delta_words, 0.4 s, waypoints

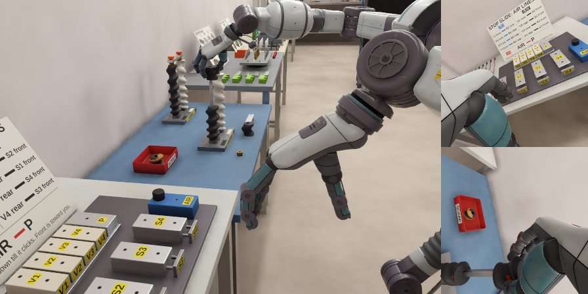R -56 331 1521, -19 85 50, -93 0 -36, 37, tips 21 28 153, 34 82 154, 8 88 155. L 108 335 504, 0 100 0, 100 0 0, 119, tips 22 14 152, 30 -130 154, 6 -130 154. Base. Camera 664, -1 40 92, 100 4 0

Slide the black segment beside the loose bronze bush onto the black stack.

R down 81 away 1 tipaway 0 close 15t501512498i499495499m501491497 L right 0 B500500500
